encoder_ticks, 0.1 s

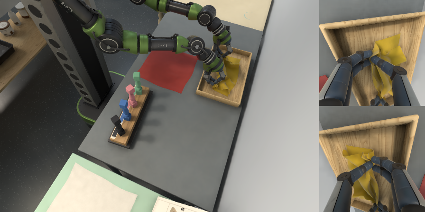R joints -27 24 61 -36 -37 -136, 689 20 17, 30 1 -96, -95 -3 -30, 0, tips 0 -7 143, 12 7 145, -12 7 145. L joints -1 13 77 12 -35 161, 681 201 16, 29 1 -96, 93 -21 29, 0, tips 0 6 143, 12 -7 145, -12 -7 145. Torso joints 677. Base. Camera 670 -625 841, -19 44 -88, 92 39 0
1745,2327,2744,1635,1632,505,0,0,-7,143,12,7,145,-12,7,145,2038,2201,2928,2181,1653,3879,0,0,6,143,12,-7,145,-12,-7,145,677,0,0,2048

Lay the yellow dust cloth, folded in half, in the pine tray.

1746,2326,2746,1637,1631,503,0,0,-4,141,12,6,144,-12,6,144,2038,2201,2928,2181,1652,3879,0,0,5,141,12,-7,143,-12,-6,144,677,0,0,2048
